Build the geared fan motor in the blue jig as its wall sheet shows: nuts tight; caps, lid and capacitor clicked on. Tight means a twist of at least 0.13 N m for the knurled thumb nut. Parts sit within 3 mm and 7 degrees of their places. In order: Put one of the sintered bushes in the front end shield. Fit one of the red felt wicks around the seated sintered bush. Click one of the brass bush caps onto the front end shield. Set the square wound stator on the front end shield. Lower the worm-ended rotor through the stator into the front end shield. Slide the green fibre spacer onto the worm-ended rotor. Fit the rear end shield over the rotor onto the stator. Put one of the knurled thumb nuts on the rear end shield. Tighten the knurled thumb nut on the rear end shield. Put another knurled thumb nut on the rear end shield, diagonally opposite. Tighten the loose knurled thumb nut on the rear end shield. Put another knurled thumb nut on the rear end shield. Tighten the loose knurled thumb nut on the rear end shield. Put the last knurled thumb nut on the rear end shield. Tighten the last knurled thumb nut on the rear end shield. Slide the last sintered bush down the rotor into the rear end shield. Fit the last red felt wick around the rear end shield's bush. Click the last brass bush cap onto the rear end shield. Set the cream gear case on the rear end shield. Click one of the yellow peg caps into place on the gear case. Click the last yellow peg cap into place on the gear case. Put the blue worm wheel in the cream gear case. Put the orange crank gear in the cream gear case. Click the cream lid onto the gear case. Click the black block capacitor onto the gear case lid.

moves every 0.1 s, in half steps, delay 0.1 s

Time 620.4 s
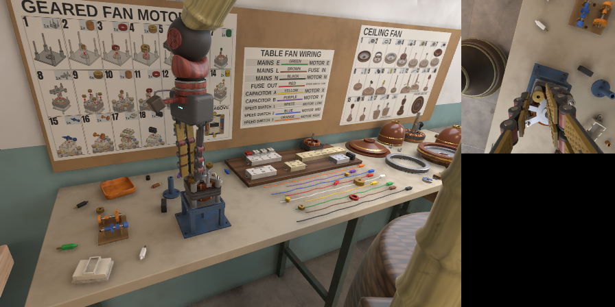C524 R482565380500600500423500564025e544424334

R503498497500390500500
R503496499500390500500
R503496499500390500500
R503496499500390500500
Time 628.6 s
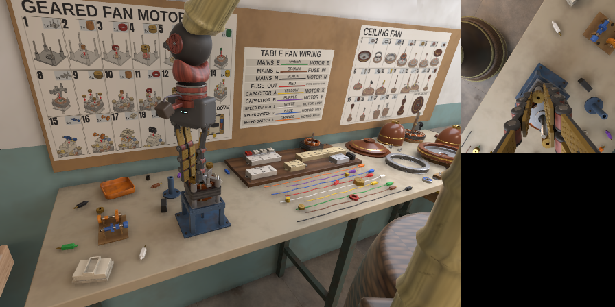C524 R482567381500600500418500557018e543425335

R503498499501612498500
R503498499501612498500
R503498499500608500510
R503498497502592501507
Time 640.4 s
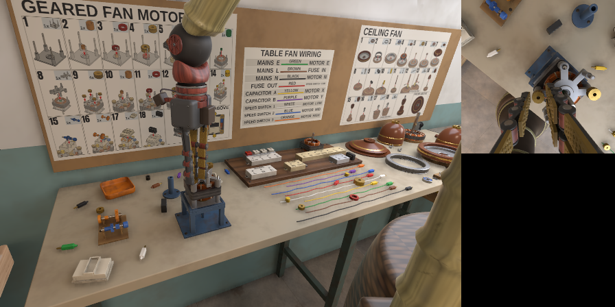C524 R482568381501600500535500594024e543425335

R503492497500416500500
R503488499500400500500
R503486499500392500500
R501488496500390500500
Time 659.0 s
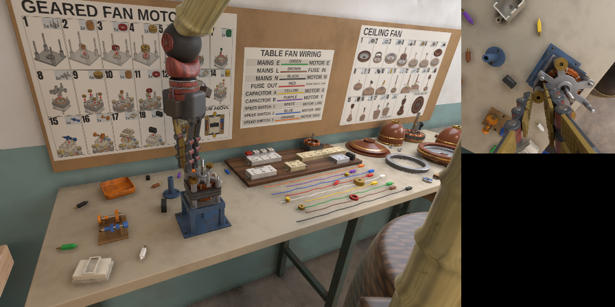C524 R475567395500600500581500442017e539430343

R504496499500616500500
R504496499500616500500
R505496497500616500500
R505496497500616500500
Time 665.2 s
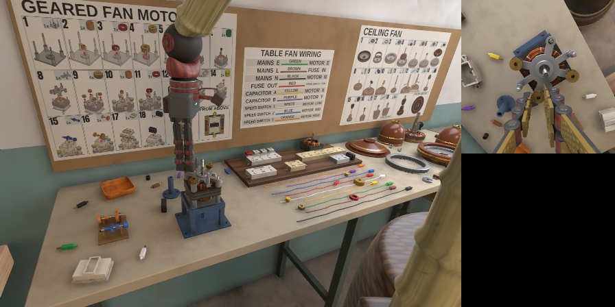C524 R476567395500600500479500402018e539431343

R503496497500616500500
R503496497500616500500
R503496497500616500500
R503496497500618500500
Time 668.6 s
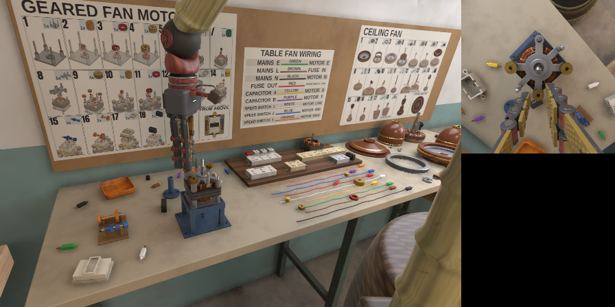C524 R475565395501600500480500402024e539430342

R503498497502384501500
R503502497502384501500
R503504497500384500500
R503504499500386500488
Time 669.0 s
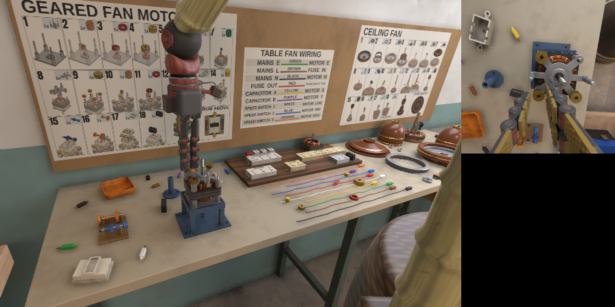C524 R475566395500600500560500420024e539430342

R503502499500402500500
R503500497500428500500
R503498497499484502500
R503498497499540502500
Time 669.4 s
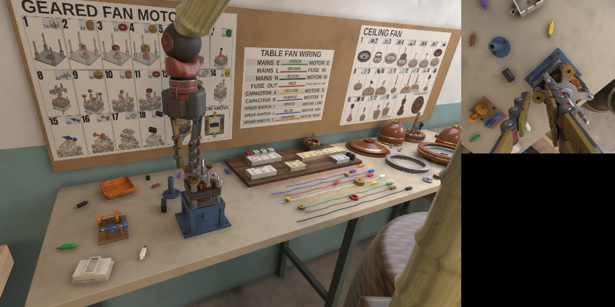C524 R476567395501600500597499477024e539431343

R503496499500584500500
R503496499501606498500
R503496499501616498500
R503496499500616500500
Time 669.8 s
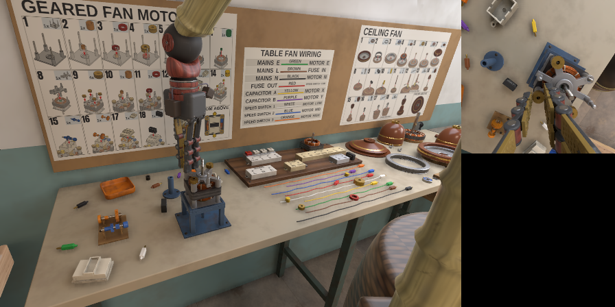C524 R476567395500600500575500434018e539431343

R503496499500616500490
R503496499500616500500
R503496499500618500500
R503496499500618500500
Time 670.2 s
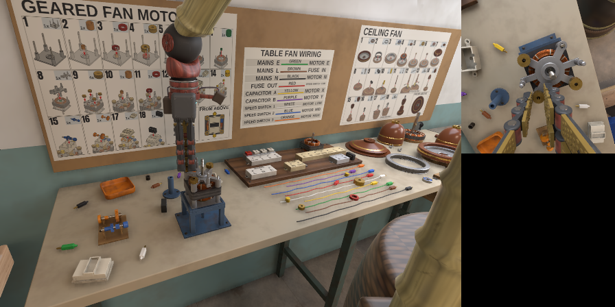C524 R476567395501600500501500400018e539431343

R503496499500616500500
R503496499500616500500
R503496499500616500500
R503496499500616500500
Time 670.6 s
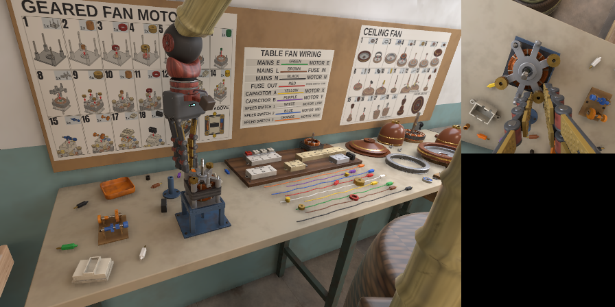C524 R476567395500600500426500433017e539431343

R503496499500616500500
R503496499501618498500
R503496499501618498500
R503496499500616500500
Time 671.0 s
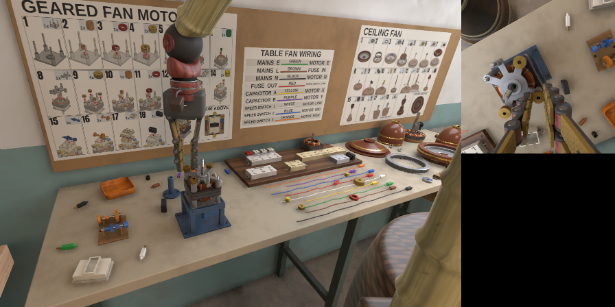C524 R476568395500600499401500511017e539431343

R503496499502616501500
R503496499501614498510
R503496499501598498507
R503496499502576501500
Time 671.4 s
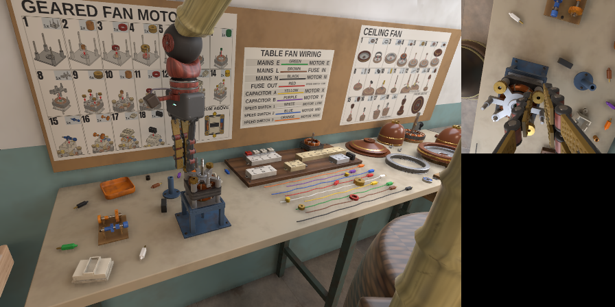C524 R476568395500600500441501581017e539431343

R503496497502542501500
R503496497500516500500
hold
hold
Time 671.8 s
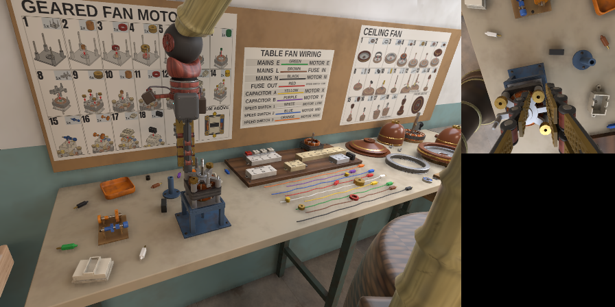C524 R476567395500600500474500597024e539431343

hold
hold
R503496497500472500500
R503496497500440500500
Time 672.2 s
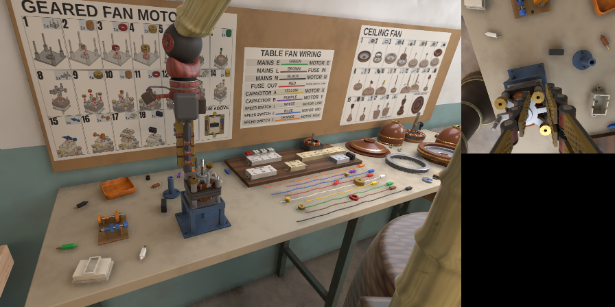C524 R476567395500600500472500596024e539431343

R501492498500412500500
R501490498500394500500
R501488498499386502500
R501488498499384502500
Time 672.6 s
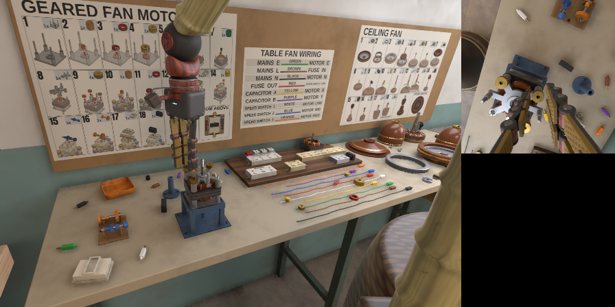C524 R476567395501600500419501559024e539431343

R503490499502384501500
R503494499502384501500
R503496499500384500500
R503496499500384500500
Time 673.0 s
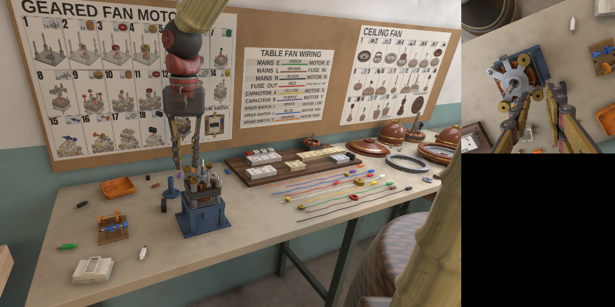C524 R476566395500600500402500479024e540430342

R503496499500382500500
R501496498500382500500
R501496498500384500500
R501498498500384500500
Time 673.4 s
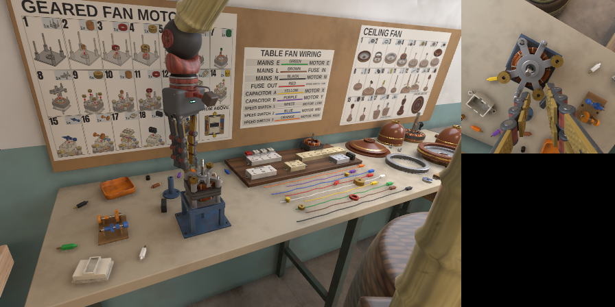C524 R475566395500600500451500413024e540430342

R503498499500384500500
R503496499500384500500
R503498497501384503500
R501500496501384503500
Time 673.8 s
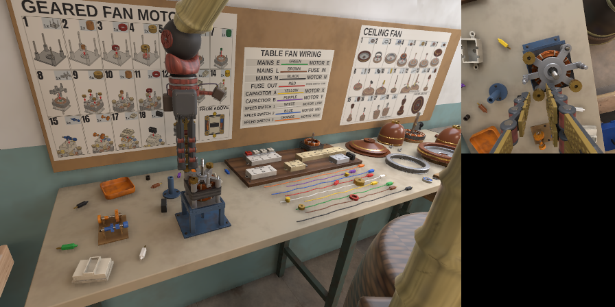C524 R475566395501600500532500405024e539430343

R503504497500384500500
R503504499500386500488
R503504497500402500500
R503500497500428500500
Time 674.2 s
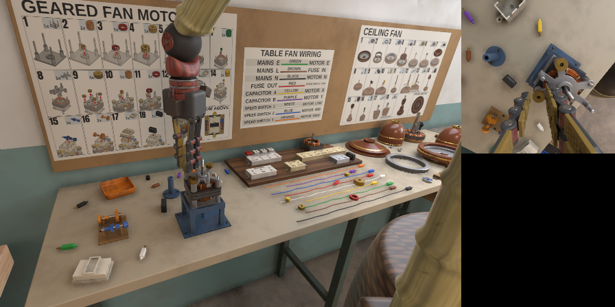C524 R475567395500600500591500459024e539431343

R503498497500484500500
R503496499502540501500
R503496499500584500500
R503496499500606500500
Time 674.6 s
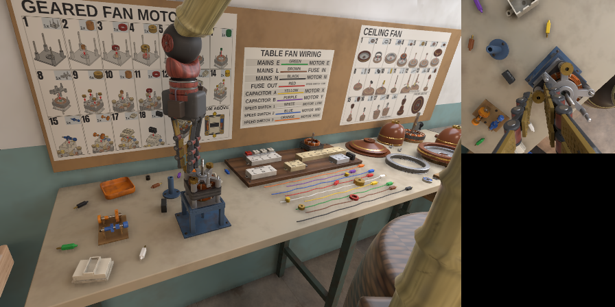C524 R476568395500600500591500459018e539431343

R503496499500616500500
R503496499500616500490
R503496499500616500500
R503496499500616500500
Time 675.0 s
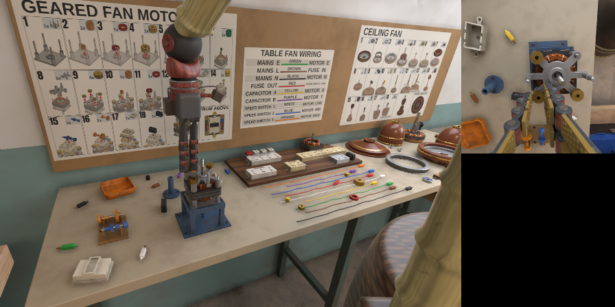C524 R476568395500600500532500405018e539431343

R503496497500618500500
R503496497500618500500
R503496497500616500500
R503496497500616500500
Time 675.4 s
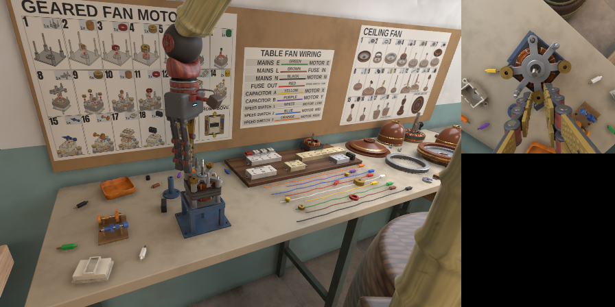C524 R476568395500600500450500413018e539431343

R503496497500616500500
R503496497500616500500
R503496497500616500500
R503496497500618500500
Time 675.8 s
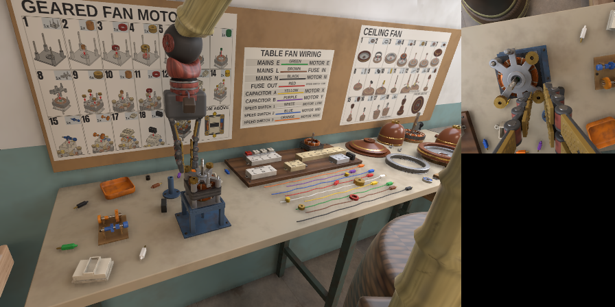C524 R476568395500600500402500479018e539431343

R503496497500618500500
R503496497500616500500
R503496497500616500500
R503496497500614500510
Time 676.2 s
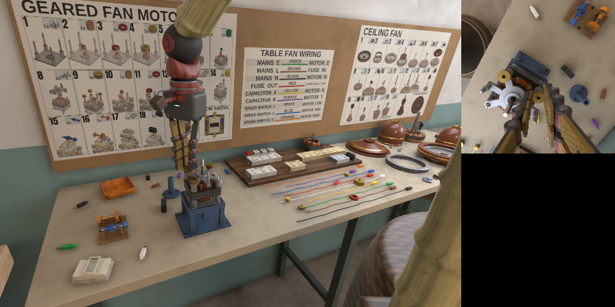C524 R476568395500600500419500559018e539431343

R503496497500598500507
R503496499500576500500
R503496499500544500500
Re486504512
